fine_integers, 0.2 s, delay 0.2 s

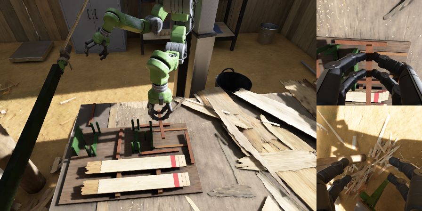R 466 -114 865, 55 -14 -82, -83 -17 -52, 73, tips 18 -45 147, 18 44 146, -18 44 146, -18 -44 146. L 237 448 832, 0 0 -100, -98 19 0, 7, tips 18 11 146, 18 -12 145, -18 -12 146, -18 11 146. Base. Camera 413 994 1438, -21 -69 -69, -95 30 0
46602,-11352,86536,-20839,18255,-7707,7288,1842,-4471,14676,1842,4417,14649,-1842,4417,14649,-1842,-4417,14649,23674,44784,83244,-19957,24241,11,694,1842,1087,14584,1842,-1207,14549,-1842,-1165,14583,-1842,1122,14590,0,0,0

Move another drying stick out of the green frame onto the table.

46611,-11349,86540,-20826,18252,-7702,7309,1842,-4488,14681,1842,4451,14650,-1842,4451,14650,-1842,-4451,14650,13789,45880,80184,-19739,24531,165,0,1842,120,14188,1842,88,13961,-1842,204,14001,-1842,-349,13903,-23,-10,1
